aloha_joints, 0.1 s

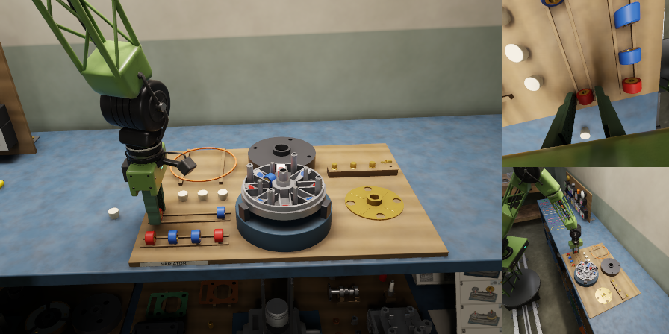R joints -9 33 124 0 24 68, 689 102 19, 0 0 -100, -85 -52 0, 33. Torso joints 577. Base. Camera 218 -441 538, 71 48 -51, 54 -84 -4
[-0.161, 0.568, 2.161, -0.006, 0.413, 1.189, 0.31, 0.577, 0.000, 0.000, 0.000]

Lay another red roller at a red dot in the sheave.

[-0.161, 0.567, 2.161, -0.006, 0.413, 1.190, 0.01, 0.577, 0.000, 0.000, 0.000]
